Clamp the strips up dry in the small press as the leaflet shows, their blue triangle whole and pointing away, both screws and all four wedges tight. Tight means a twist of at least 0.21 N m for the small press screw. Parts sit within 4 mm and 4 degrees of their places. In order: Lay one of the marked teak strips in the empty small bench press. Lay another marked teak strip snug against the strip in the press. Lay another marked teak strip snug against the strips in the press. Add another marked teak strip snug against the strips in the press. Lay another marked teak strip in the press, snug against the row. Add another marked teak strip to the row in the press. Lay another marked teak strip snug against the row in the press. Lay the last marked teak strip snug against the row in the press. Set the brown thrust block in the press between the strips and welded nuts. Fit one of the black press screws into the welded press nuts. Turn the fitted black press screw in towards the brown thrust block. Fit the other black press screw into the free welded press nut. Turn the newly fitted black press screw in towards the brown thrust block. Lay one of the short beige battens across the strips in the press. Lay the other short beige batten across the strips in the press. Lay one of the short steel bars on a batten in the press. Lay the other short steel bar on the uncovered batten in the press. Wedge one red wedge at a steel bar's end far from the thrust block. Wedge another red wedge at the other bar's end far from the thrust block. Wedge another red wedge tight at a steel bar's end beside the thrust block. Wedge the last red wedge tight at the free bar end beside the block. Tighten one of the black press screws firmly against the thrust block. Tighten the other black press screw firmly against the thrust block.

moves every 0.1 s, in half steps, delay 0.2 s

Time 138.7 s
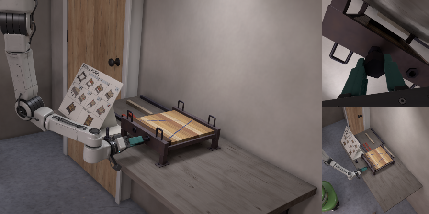C520 R499690646578500562451562562032e380658643

R500498500593500574500e500500500
R500500500595500574500
R500500500595500574500
R500500500595500576500e500500502
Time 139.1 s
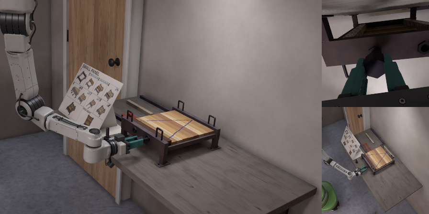C520 R499690646578500562438496578032e380658643

R500498500595500576500
R500498500595500576500
R500498500595500576500e502498502
R500498500595500574500
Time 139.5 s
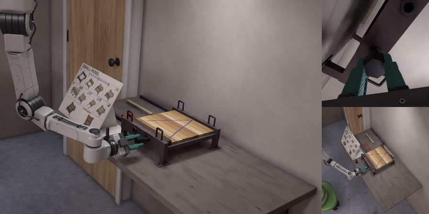C520 R499690646579500562468415541032e381658644

R500498500595500574500
R500498502595500574500e502500502
R500498502595500576500
R500498502595500576500
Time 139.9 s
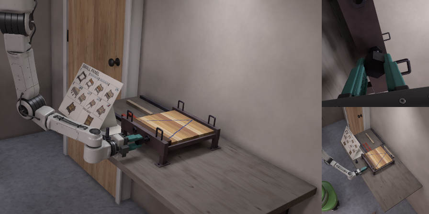C520 R499690646579500562513402484032e381658644

R500498500595500574500e502500504
R500498500595500574500
R500498500597500574500
R500498500597500576500e502500502
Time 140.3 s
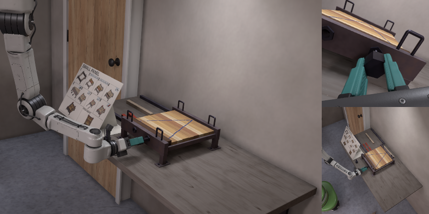C520 R500690647579500562555453431032e381658645

R500496500595500574500
R500496500595500574500
R500496500595500574500e504498504
R500498500597500574500
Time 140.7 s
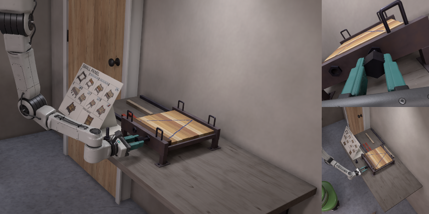C520 R500690647579500562557537427032e382658646

R500498500597500574500
R500498500576500559500e504500504
R500498500538500531500
R500498500511500509500
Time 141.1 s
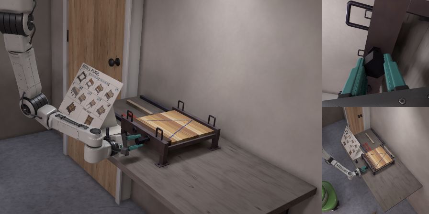C520 R500690647578500562516597479032e383657647

hold
hold
R500498498500500498511
hold
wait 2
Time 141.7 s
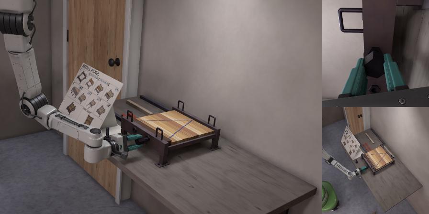C520 R500690647578500562512598484032e383657647

R500500502500500500500
hold
R500500500479500485500
R500500498443500454500
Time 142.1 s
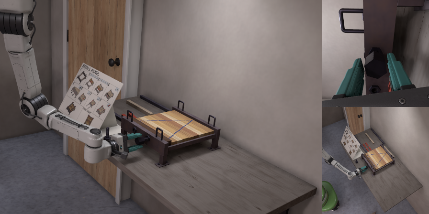C520 R500690647579500562513598484043e383657647

R500500500416500432500e495502492
R500500500407500426500
R498498500405500426500
R500498500405500424500e494500494
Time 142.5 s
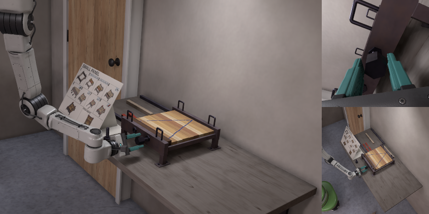C520 R500690647578500562542573447043e382658646

R500500500407500424500
R500500498407500424500e495502490
R500498500405500426500
R500498500405500426500e496500496
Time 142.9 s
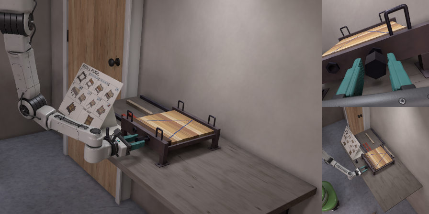C520 R500690647578500562562506422043e382658645

R500500500405500424500
R500500500405500424500e496500494
R500500500405500424500
R500498500405500424500e496502496
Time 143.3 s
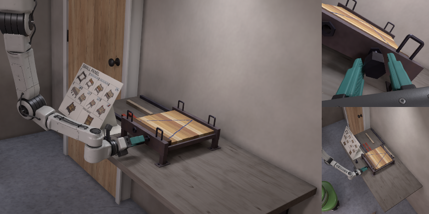C520 R500690647578500562543427446043e381658644

R500500500405500424500
R500500500405500426500e496500496
R498500500405502426500
R498498500405500424500
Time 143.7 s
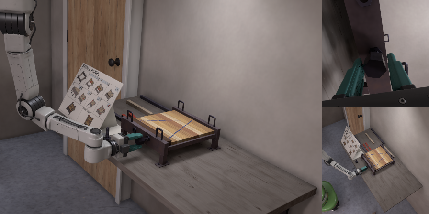C520 R500690647578500562486403518043e381658643

R500498500405500424500e496502494
R500500498405500426500
R500500502405500426500
R500500500405500424500e498500496
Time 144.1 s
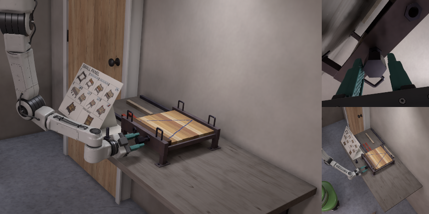C520 R500689647579500562445455570043e380658643

R500500500405500424500
R500500500405500426500
R500500502426500441460
R500498500462500469460e496500494
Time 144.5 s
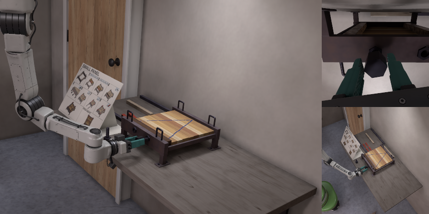C520 R500690647578500562441529575043e380658642

R500498498491500491460
hold
R500500500500500500467
hold
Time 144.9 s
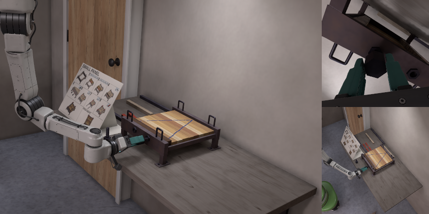C520 R500690647578500562453566559032e380658642

R500500500521500515500
R500500500557500546500
R500500500584500568500
R500500500593500574500e500500502
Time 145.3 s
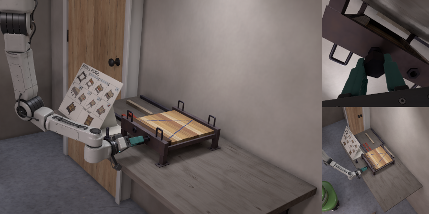C520 R500690647578500562451562562032e380658642

R500500500595500576500
R500500500595500576500
R500500500595500576500e500500502
R500500500595500576500
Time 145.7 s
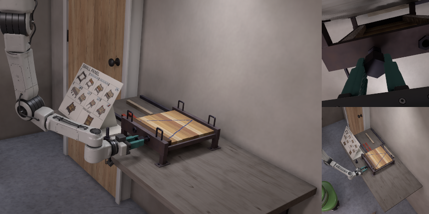C520 R500689647578500562440474576032e381658643

R500500500595500576500
R500500502595500574500e502500502
R500500502595500574500
R500498502595498574500
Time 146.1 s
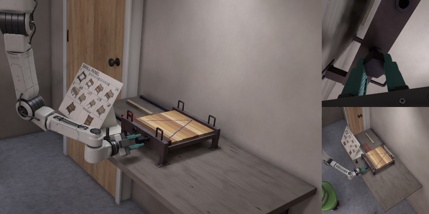C520 R500690647579500562474409533032e381658643

R500498502595498576500e502500502
R500498502595498576500
R500498502595498574500e500500500
R500498502595498574500
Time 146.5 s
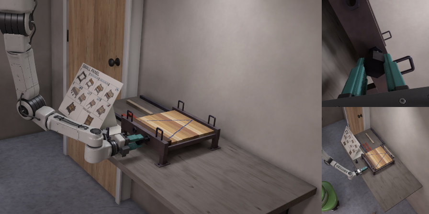C520 R500690647579500562520405475032e381658644

R500496502595498574500e500500500
R500496502595500574500
R500496502597500574500e500498500
R500496500597500574500
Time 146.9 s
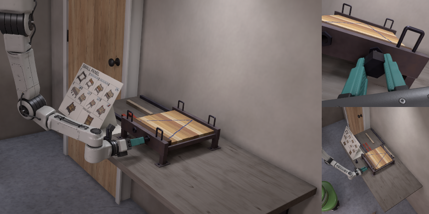C520 R500690647579500562557463427032e381658645

R500496500597500574500
R500496500595500574500e504500504
R500496500595500574500
R502496500595500574500
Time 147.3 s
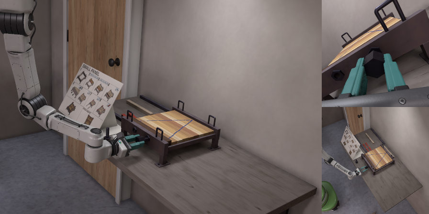C520 R500690647579501562551557435032e382657646

R502496500576500559500e502500502
R500498500540500531500
hold
hold
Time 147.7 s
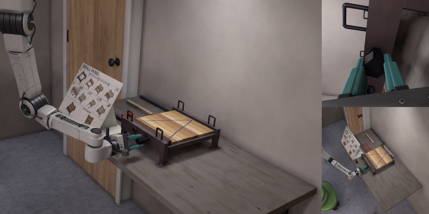C520 R500690648578500562516597479032e383657647

R500498498
hold
hold
R500498498500500498511
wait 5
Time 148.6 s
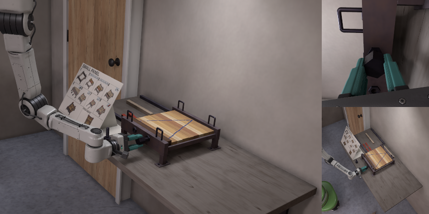C520 R500690647578500562512598484036e383657646

R500500502481500485500
R500500502443500456500
R500498500416500432500e496500494
R500498500407500424500
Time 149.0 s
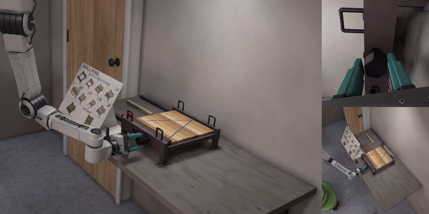C520 R500690647578500562516597480043e383658646

R500500500405500424500e495502492
R500500500405502426500
R500500498405500426500
R500500500405500424500e497500492
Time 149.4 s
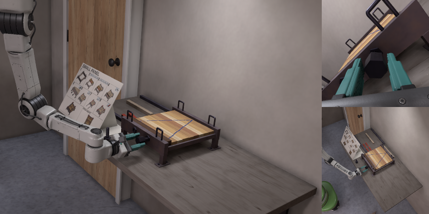C520 R500690648578500562555547431043e382658645

R500500500405500424500
R500498500405500424500
R500498500405500426500e496502494
R500500500405500426500
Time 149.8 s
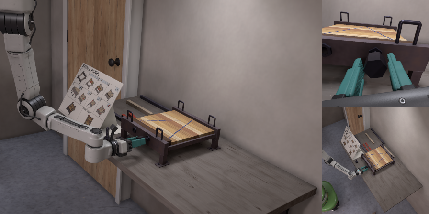C520 R500690647579500562554453431043e382658644

R498500500405500424500
R500500500405500424500e498500494
R500498500405500426500
R500498500405500426500
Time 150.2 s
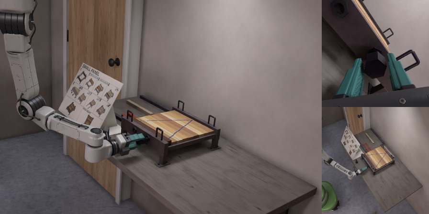C520 R500690647579500562513402484043e381658643

R500500500405500424500e498502496
R500500500405500424500
R500500500405500426500
R500498500405500426500e498500496
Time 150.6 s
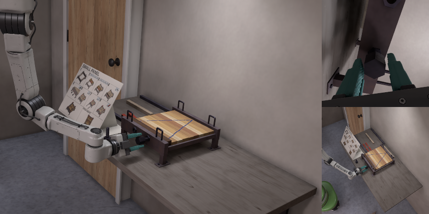C520 R500690647579500562462421548043e381658643

R500500500405500424500
R500500500405500424500
R500500500405500426500e498500498
R500498500405500426500
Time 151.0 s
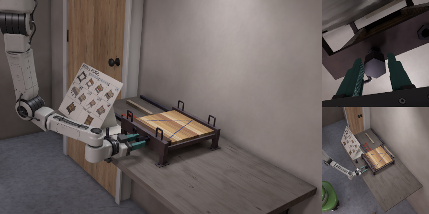C520 R500690647578500562438497578043e381658642

R498498500426500441460
R498500500462500469460
R500500500491500491460
R500500500500500498461
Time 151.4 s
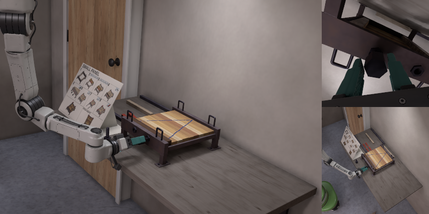C520 R500689648578500562453565560043e380658642

hold
hold
R500500500521500515500
R500500500557500546500e498502496
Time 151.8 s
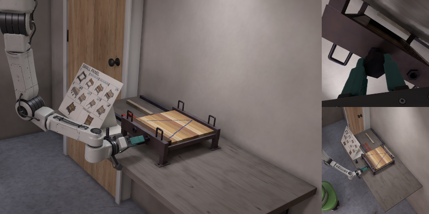C520 R500690647578500562454567558032e380658642

R502500500586500568500
R502500500593500574500
R500500500595500574500e500500500
R500500500595500576500
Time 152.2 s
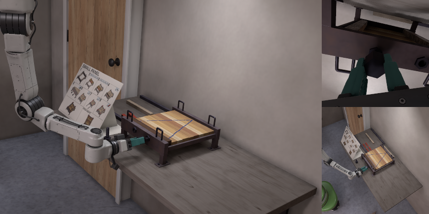C520 R500690647578500562440528575032e380658642

R500500500595500576500
R500500502595500576500e502498502
R500500502595500574500
R500500502595500574500
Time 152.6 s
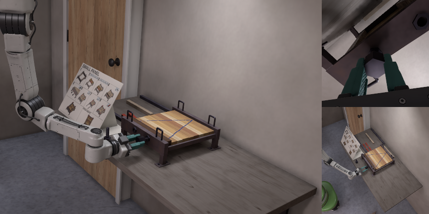C520 R501690647579500562448445565032e381658642

R500498502595500576500e500502502
R500498502595500576500
R500498502595500574500
R500498502595500574500
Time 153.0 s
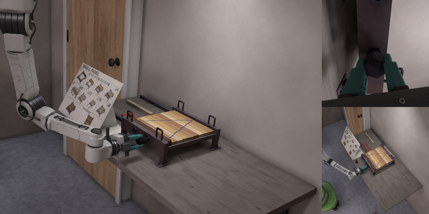C520 R501690647579500562500400500032e381658642

R500498502595500574500e502500502
R500498502595500574500
R500496502595500574500
R500496502597500574500e502500502
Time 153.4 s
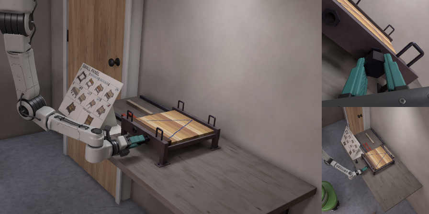C520 R501690648579500562547435440032e381658643

R500496502597500574500
R500496502595500574500
R500496500595500574500e504498504
R502496500597500574500
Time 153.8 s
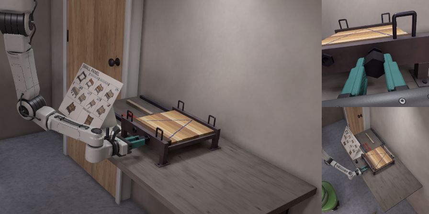C520 R501690648579500562561517422032e382658644

R502496500597500574500
R502496500595500574500e502500502
R502498500576500559500
R502498500540500531500
